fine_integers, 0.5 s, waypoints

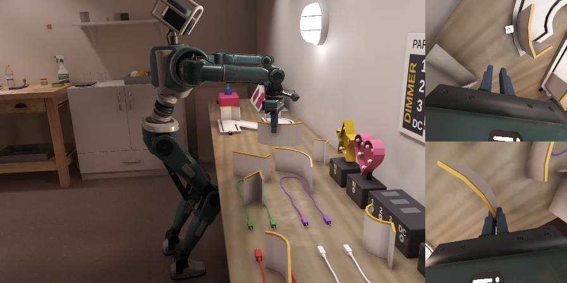R 278 -592 126, 0 0 -100, -66 -75 0, 5. L 589 110 124, 0 0 -100, -93 -38 0, 16. Base. Camera -342 -1827 494, 27 92 -28, 95 -30 -5
27807,-59161,12633,29343,-11141,-31,476,58950,11046,12405,-26059,17498,1,1578,0,0,0

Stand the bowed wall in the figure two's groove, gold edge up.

28264,-58277,18251,29439,-10891,-41,667,58962,11044,12378,-26050,17513,-21,1578,8,17,-1
